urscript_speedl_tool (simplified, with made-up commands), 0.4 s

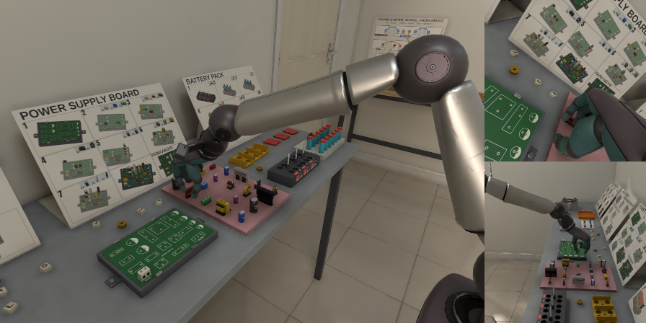R -129 402 628, -2 100 2, -78 -3 62, 14, tips 15 27 124, 15 66 125, 7 44 74, -10 40 66, -22 39 59. Base. Camera 1251, 1 45 89, 100 -2 0

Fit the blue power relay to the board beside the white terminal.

speedl(in_tool([-0.168, 0.082, 0.030, 0.05, 0.01, -0.03]), a=5)
rq_move(219)
set_thumb([0.000, 0.000, 0.000])
set_index([0.000, 0.000, 0.000])
set_middle([0.000, 0.000, 0.000])
set_ring([0.000, 0.000, 0.000])
set_little([0.000, 0.000, 0.000])
set_base([0.000, 0.000, 0.000])
